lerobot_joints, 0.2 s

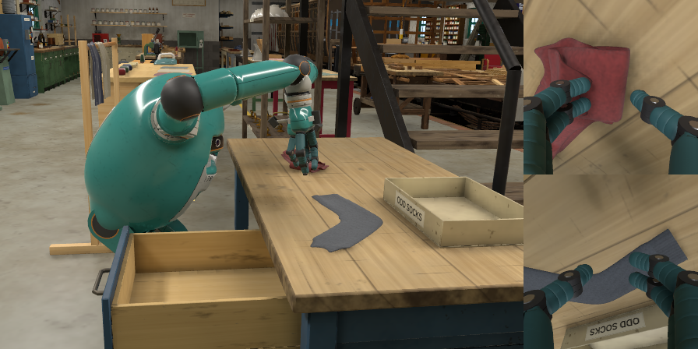R joints 113 105 -61 121 -77 94 145, 451 -353 930, 16 -5 -99, 17 98 -2, 36, tips 0 -27 146, 12 26 147, -12 26 147. L joints 135 46 -84 115 -80 92 -28, 423 34 858, 11 16 -98, -56 -81 -19, 40, tips 0 29 145, 12 -28 146, -12 -28 147. Torso joints 320. Base. Camera 484 -1645 1240, -11 96 -25, 99 12 2
{"right_j1.pos": 113.3, "right_j2.pos": 104.9, "right_j3.pos": -61.2, "right_j4.pos": 120.5, "right_j5.pos": -77.0, "right_j6.pos": 93.8, "right_j7.pos": 145.1, "right_grip.pos": 29, "right_thumb_x.pos": 0.0, "right_thumb_y.pos": -27.2, "right_thumb_z.pos": 145.6, "right_index_x.pos": 11.5, "right_index_y.pos": 26.3, "right_index_z.pos": 146.6, "right_middle_x.pos": -11.5, "right_middle_y.pos": 26.4, "right_middle_z.pos": 146.7, "left_j1.pos": 134.9, "left_j2.pos": 46.0, "left_j3.pos": -83.6, "left_j4.pos": 114.7, "left_j5.pos": -79.6, "left_j6.pos": 91.9, "left_j7.pos": -28.0, "left_grip.pos": 32, "left_thumb_x.pos": 0.0, "left_thumb_y.pos": 28.9, "left_thumb_z.pos": 145.3, "left_index_x.pos": 11.5, "left_index_y.pos": -28.2, "left_index_z.pos": 146.4, "left_middle_x.pos": -11.5, "left_middle_y.pos": -28.2, "left_middle_z.pos": 146.6, "t1.pos": 319.9, "forward.pos": 0.0, "left.pos": 0.0, "turn_left.pos": 0.0}

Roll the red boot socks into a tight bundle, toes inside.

{"right_j1.pos": 113.3, "right_j2.pos": 104.9, "right_j3.pos": -61.2, "right_j4.pos": 120.5, "right_j5.pos": -77.0, "right_j6.pos": 93.8, "right_j7.pos": 145.1, "right_grip.pos": 29, "right_thumb_x.pos": 0.0, "right_thumb_y.pos": -27.5, "right_thumb_z.pos": 145.4, "right_index_x.pos": 11.5, "right_index_y.pos": 26.3, "right_index_z.pos": 146.5, "right_middle_x.pos": -11.5, "right_middle_y.pos": 26.3, "right_middle_z.pos": 146.6, "left_j1.pos": 133.0, "left_j2.pos": 45.8, "left_j3.pos": -84.7, "left_j4.pos": 115.2, "left_j5.pos": -82.1, "left_j6.pos": 90.6, "left_j7.pos": -27.7, "left_grip.pos": 32, "left_thumb_x.pos": 0.0, "left_thumb_y.pos": 28.9, "left_thumb_z.pos": 145.4, "left_index_x.pos": 11.5, "left_index_y.pos": -28.5, "left_index_z.pos": 146.1, "left_middle_x.pos": -11.5, "left_middle_y.pos": -28.4, "left_middle_z.pos": 146.3, "t1.pos": 319.9, "forward.pos": -0.1, "left.pos": 0.1, "turn_left.pos": 0.0}
